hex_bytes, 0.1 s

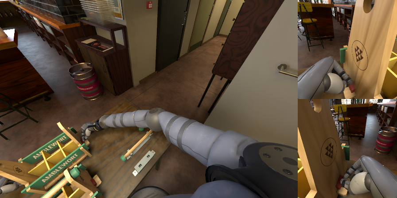R -401 658 305, -42 78 -46, -74 -1 67, 0, tips 20 39 124, 16 58 125, 6 44 74, -10 40 66, -22 39 60. L -588 659 100, 43 79 43, 70 0 -71, 0, tips 7 -47 122, 18 -43 123, 6 -44 74, -10 -40 66, -21 -39 59. Base. Camera 723, 0 71 70, 100 0 0

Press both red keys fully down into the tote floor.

7FB807805800800800EAD7EE7F4800800800800800800800800800800800800800800800800800800800FFF800800800800800800800800800800800800800800800800800800
